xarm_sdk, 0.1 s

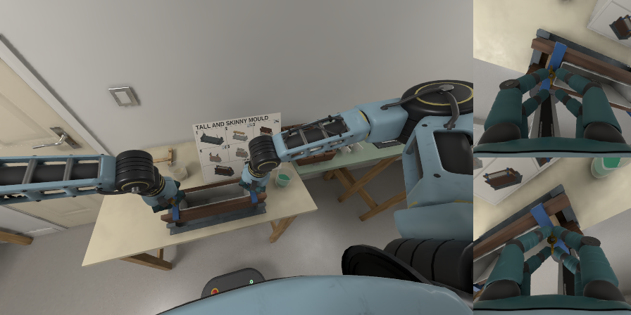R 397 -139 1072, 19 0 -98, -48 -87 -9, 0, tips 19 -8 131, 19 7 131, -19 8 131, -19 -7 131. L 394 137 1093, 19 0 -98, 32 -95 7, 8, tips 19 12 131, 19 -12 131, -19 -12 131, -19 12 131. Base. Head -13 50. Camera 129 -18 1571, 62 -15 -77, -23 -97 0
right.set_servo_cartesian([396.9, -139.1, 1071.7, -174.6, -9.9, -29.6])
right.set_gripper_position(0)
right.move_thumb(18.6, -7.6, 130.6)
right.move_index(18.6, 7.5, 130.8)
right.move_middle(-18.6, 8.1, 130.5)
right.move_ring(-18.6, -7.1, 130.7)
left.set_servo_cartesian([393.8, 137.2, 1093.1, 176.2, -10.5, 19.4])
left.set_gripper_position(63)
left.move_thumb(18.6, 12.4, 131.2)
left.move_index(18.6, -12.1, 130.8)
left.move_middle(-18.6, -12.3, 130.8)
left.move_ring(-18.6, 12.4, 130.7)
base.move(0.0, 0.0, 0.0)
head.move(-13.4, 50.2)

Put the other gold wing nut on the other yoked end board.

right.set_servo_cartesian([397.1, -139.0, 1068.9, -174.6, -9.9, -29.6])
right.move_thumb(18.6, -0.5, 127.7)
right.move_index(18.6, -6.3, 124.0)
right.move_middle(-18.6, -4.3, 125.2)
right.move_ring(-18.6, 5.5, 124.8)
left.set_servo_cartesian([393.7, 137.2, 1093.1, 176.2, -10.5, 19.4])
left.set_gripper_position(62)
left.move_thumb(18.6, 12.0, 130.9)
left.move_index(18.6, -12.4, 130.9)
left.move_middle(-18.6, -12.1, 131.2)
left.move_ring(-18.6, 12.7, 130.8)
head.move(-13.3, 50.1)
